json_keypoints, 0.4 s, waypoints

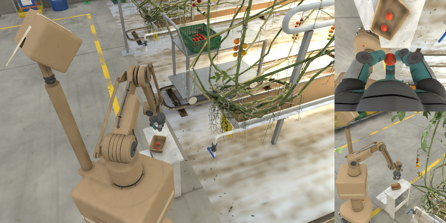R 546 120 709, -15 -10 -98, 24 -97 6, 24, tips 0 -22 119, 19 11 119, -19 11 119. Camera -491 -525 1874, 67 37 -65, 44 -90 -6
{"arm": {"points": [564.4, 132.4, 826.8, 541.0, 141.2, 707.4, 551.7, 98.8, 710.3], "thumb": [0.0, -22.4, 119.0], "index": [19.3, 11.2, 119.0], "middle": [-19.3, 11.1, 118.8]}}

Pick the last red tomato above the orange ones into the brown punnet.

{"arm": {"points": [561.9, 137.9, 780.4, 537.0, 141.0, 662.1, 544.7, 112.9, 663.4], "thumb": [0.0, -17.4, 116.5], "index": [13.3, 5.2, 115.0], "middle": [-12.4, 6.2, 114.0]}}
